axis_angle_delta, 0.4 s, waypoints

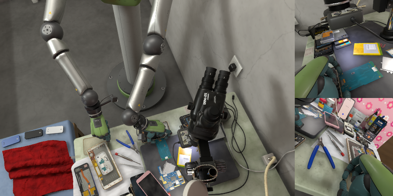R 698 41 11, 9 17 -98, 93 33 14, 0, tips 18 35 107, 19 55 108, 6 45 63, -10 43 56, -22 42 50. L 689 289 17, 38 20 -91, 46 -89 0, 28, tips 17 -18 107, 17 -78 108, 6 -45 63, -10 -43 55, -22 -42 51. Camera 971 298 1095, -42 -9 -90, -16 99 -2

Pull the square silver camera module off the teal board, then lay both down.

right position: -0.1 0.5 -0.7; thumb: 0.1 0.6 -0.3; index: 0.1 -0.6 -0.4; middle: 0.0 0.0 0.0; ring: 0.0 0.0 0.0; little: 0.0 0.0 0.0
left position: 0.0 0.0 -0.1; gripper: 1.3; thumb: 0.0 -0.6 -0.2; index: 0.1 0.9 -0.3; middle: 0.0 0.0 0.0; ring: 0.0 0.1 0.0; little: 0.0 0.0 0.0
